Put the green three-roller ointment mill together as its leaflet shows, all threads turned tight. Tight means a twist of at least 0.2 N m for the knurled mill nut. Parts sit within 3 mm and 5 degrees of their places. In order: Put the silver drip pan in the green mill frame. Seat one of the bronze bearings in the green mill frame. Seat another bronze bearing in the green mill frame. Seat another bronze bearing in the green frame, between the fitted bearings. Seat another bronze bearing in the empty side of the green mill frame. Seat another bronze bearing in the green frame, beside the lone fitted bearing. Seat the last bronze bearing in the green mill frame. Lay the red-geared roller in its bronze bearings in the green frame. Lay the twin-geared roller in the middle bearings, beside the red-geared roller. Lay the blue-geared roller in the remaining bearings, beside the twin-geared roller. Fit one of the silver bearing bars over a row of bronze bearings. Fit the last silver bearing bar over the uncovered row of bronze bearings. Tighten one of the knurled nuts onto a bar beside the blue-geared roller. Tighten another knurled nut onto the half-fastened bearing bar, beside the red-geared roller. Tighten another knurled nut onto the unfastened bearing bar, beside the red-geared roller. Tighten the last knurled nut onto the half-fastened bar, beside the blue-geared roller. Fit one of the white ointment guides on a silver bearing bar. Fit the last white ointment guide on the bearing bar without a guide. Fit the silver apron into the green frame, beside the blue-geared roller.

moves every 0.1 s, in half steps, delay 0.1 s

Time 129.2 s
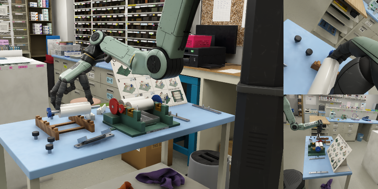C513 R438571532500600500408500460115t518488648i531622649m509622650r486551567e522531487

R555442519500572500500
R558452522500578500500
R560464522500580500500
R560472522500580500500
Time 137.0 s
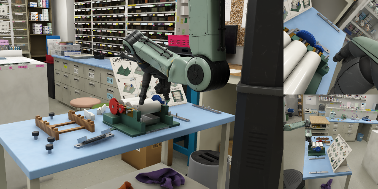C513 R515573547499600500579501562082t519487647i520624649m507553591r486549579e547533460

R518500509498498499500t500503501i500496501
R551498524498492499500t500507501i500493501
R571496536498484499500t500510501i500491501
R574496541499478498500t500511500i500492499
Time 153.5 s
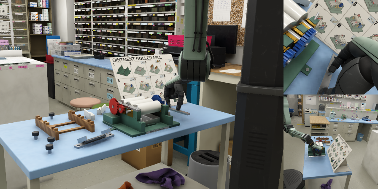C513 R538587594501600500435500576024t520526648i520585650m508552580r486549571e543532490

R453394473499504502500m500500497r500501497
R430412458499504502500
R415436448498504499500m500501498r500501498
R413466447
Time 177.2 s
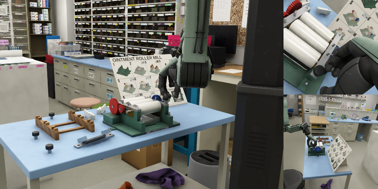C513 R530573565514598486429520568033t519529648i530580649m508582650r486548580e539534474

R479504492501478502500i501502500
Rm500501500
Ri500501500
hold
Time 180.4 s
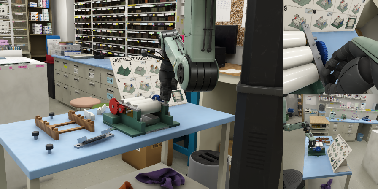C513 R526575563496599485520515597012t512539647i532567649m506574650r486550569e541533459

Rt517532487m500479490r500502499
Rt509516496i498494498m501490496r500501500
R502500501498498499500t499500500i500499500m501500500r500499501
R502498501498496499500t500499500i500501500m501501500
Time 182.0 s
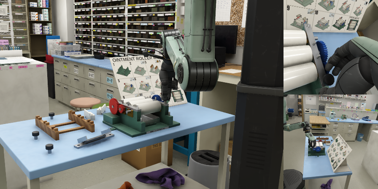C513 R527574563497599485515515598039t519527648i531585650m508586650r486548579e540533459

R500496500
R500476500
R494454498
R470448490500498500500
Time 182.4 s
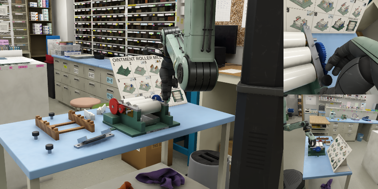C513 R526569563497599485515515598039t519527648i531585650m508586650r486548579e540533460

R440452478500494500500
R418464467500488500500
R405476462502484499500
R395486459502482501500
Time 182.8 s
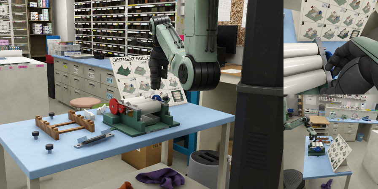C513 R510560556500599487508513599039t519527648i531585650m508586650r486548579e543533461

R393490459501480502500
R389492458501476502500
R387496457502474501500
R385500457503472503500
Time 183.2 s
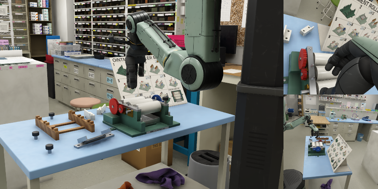C513 R485559547502599489490511599039t519527648i531585650m508586650r486548579e543534465

R385502457503472503500
R386504455503470503500
R385506457503470503500
R385510457503470505500
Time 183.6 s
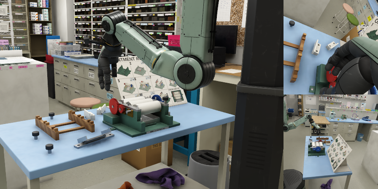C513 R460559538504600494469507595039t519527648i531585650m508586650r486548579e538534471

R385514457503470505500
R387518457503470505500
R387522457503472505500
R389526458503474505500
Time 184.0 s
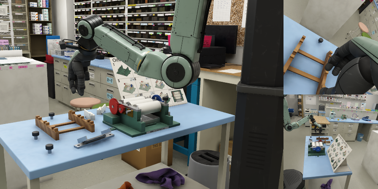C513 R435563528503600497449504586039t519527648i531585650m508586650r486548579e528533475

R391532458503474505500
R395544459501476504500
R399554460501480504500
R416566467501484504500
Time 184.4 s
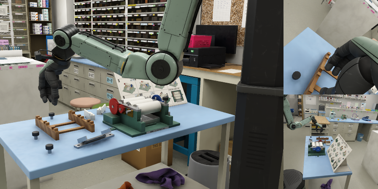C513 R412572519502600499434502575039t519527648i531585650m508586650r486548579e515531477

R440578478501488504500
R466570487501492504500
R487550494
R500528500499500502500
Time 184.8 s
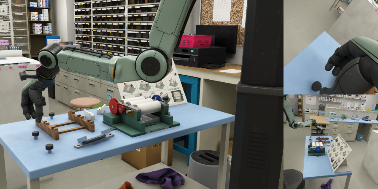C513 R403586515500600500430500571039t519527648i531585650m508586650r486548579e511530477

R501512502
hold
hold
R500522500
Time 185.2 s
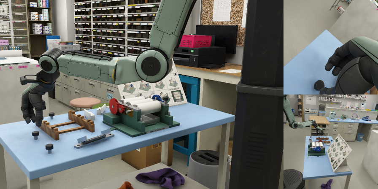C513 R403588516500600500430500571039t519527648i531585650m508586650r486548579e511530477

R502544501
R502550501
R502544501
R500526500
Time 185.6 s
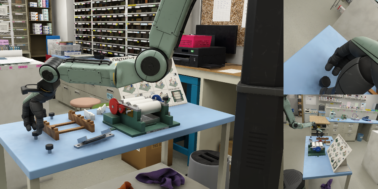C513 R403598516500600500430500571039t519527648i531585650m508586650r486548579e510529477

R500508500
hold
hold
Rt500503500i500498500m500496499
Rt500504500i500496500m500494499
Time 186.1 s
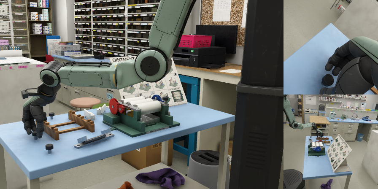C513 R403599516500600500430500571039t519527648i531585650m508586650r486548579e510529477

Rm500495500
Rt500504500i500496500m500496500
Rt500503500i500496500m500496500
Rt500503500i500496500m500495500
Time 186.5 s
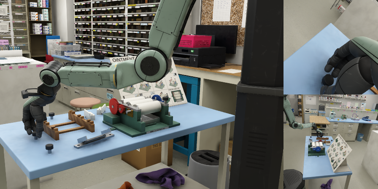C513 R403599516500600500430500571029t519532648i531580650m508579650r486548579e510529477

Rt500503500i500496500
Rt500504500i500496500m500496500
Rt500504500i500496500m500495500
Rt500504500i500496500
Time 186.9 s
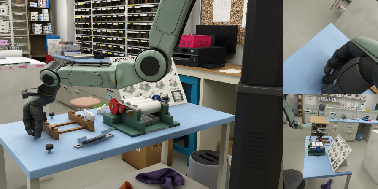C513 R403599516500600500430500571020t519536649i531575650m508574650r486548579e510529477

Rt500499500i500496500m500501500
Rt500506499i499499500m500498499
Rt501516496i499495498m500494497r500501497
Rt502520494i498494497m500492496r500500496
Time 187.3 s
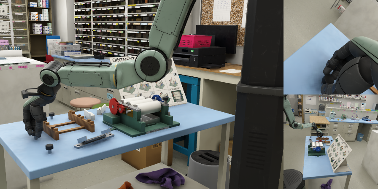C513 R403599516500600500430500571017t519537649i531574650m508573650r486548579e510529477

R500492500t502517494i499492497
R500474500t502517495i499491498m500490497r500500497
R511454507500498500500i499490497r500500497
R529436522500496500500r500500497
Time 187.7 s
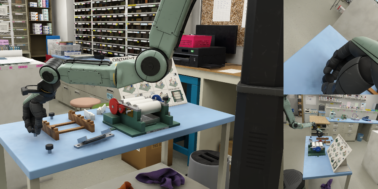C513 R404593516500600500429500571016t520538648i531573650m508572650r486548574e512530477

R553432543500492500500t502519494m499490496r500501497
R576440562500486500500t502522493i498490497m499490495r500501497
R592452573500482500500t503524492i498489497m499489495r500501497
R595460577500480500500t503525491i498489496r500501497
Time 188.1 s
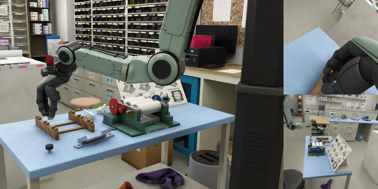C513 R419580529499600500423499564015t520538648i531573650m508572650r486549570e524532477

R593468577501478498500m499489495
R592474574501476498500i497488496r500502498
R590478574501476498500
R590480574501476498500
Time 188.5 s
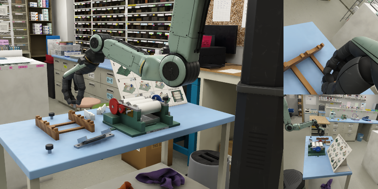C513 R440573545499600500413499549015t520538648i531574650m507572650r486551568e531533477

R590480574501476498500
R588480573499476498500
R590480574499476498500
R593480577501476498500
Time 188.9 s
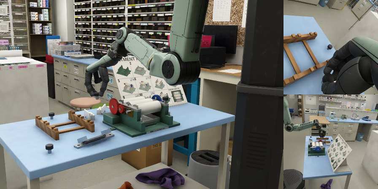C513 R460569562499600500405499531015t520539648i530574650m507572650r486552567e531533484

R597478580501476498500
R598476580501476498500
R597474580499478498500
R596472582499480498500
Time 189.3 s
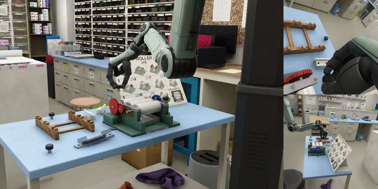C513 R482563579498600500401498513015t520539648i530574650m507572650r486552567e532529500

R595470579499484498500
R583472568499490498500
R565476553501494498500t502524492
R535486530
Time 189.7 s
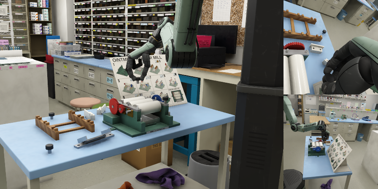C513 R500557594498600500400498504015t520539648i530574650m507572650r486552567e536523515

R510496509t501521493
Rt501519494i499489496m500491496
R499500498501500498500t501516495i499490497m500492497
Ri499491497
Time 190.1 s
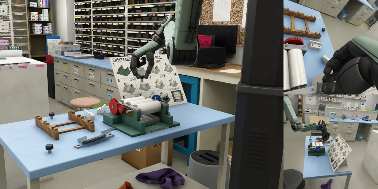C513 R501557595499600500400499503015t519538648i531573650m507572650r486552567e537523517

R500508500t501517495e499508502
R500524500e499524502
R498540499e499536502
R498546499e500540500
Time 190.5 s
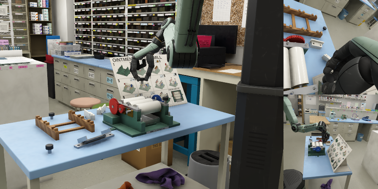C513 R501562595499600500400499503015t519538648i531573650m507572650r486552567e537527517

R500542500e500540500
R500532500e499538502
R500516500e499526504
hold
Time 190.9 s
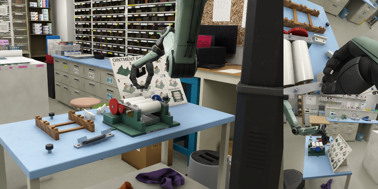C513 R501569595500600500400500503015t519538648i531573650m507572650r486552567e536535517

hold
hold
hold
R502502501
R502504501499500498500
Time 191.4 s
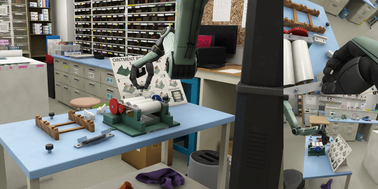C513 R501569596500600500400500503015t519538648i531573650m507572650r486552567e537535517

R501508498
R500510500500500500500
R500512500
R501512498
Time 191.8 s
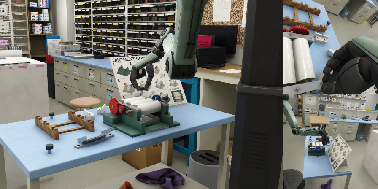C513 R502571596500600500400500504015t519538648i531573650m507572650r486552567e536535517

R501516498t502520494i498490497m500491496
R500520500500502500500t502522493i498489496m500490495
R498520499500514500500t503525492i498488496m500489495
R498520499498530499500t503525491i498489496
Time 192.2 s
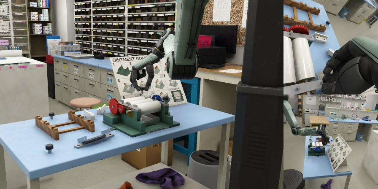C513 R502571596500600500400500506015t519537648i531572649m507571649r486552567e537535516

R499520498498548499500
R500516500498560499500
R501500498500562500500
R501502496502564499500
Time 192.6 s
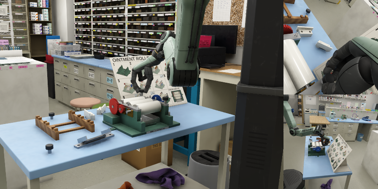C513 R501574596500600499412500547015t519538648i531572649m508571649r486552567e537541504

R501502498501564498500
R501502498500560500500
R501500498500536500500
R499500498501512498500
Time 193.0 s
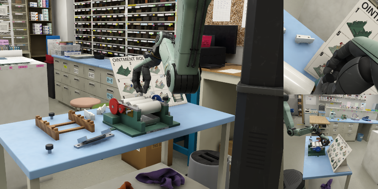C513 R502574595499600499438500578015t518538648i531572649m508572649r486552567e536543494

hold
R501500498500500500500
Rt502519494i498491497m500491496
R501500498499500498500t501506498i499497499m500497499
